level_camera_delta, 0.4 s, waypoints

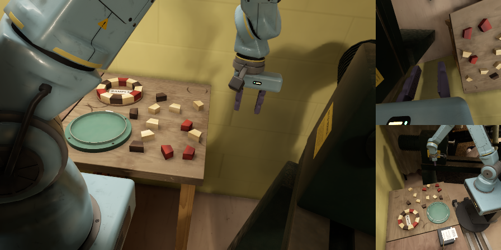R 151 323 550, -1 100 -8, -98 0 21, 36. Camera 513, 5 58 81, 100 -8 0

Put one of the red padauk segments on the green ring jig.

R394607527491512503500
